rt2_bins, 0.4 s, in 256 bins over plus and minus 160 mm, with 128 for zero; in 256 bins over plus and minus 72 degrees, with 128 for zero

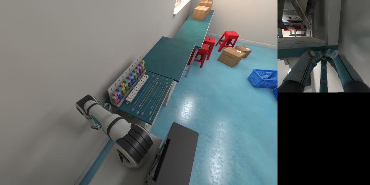R 576 -324 4, 30 -93 -20, 61 2 79, 9, tips 0 -12 147, 12 -4 148, 8 12 148, -7 9 148, -14 -4 148. Base. Head -62 50. Camera -20 118 993, 30 -57 -76, -88 -47 0

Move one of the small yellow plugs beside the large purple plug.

0 128 136 136 128 128 128 255 128 137 123 118 131 121 121 118 120 134 120 120 139 132 120 128 128 128 128 128
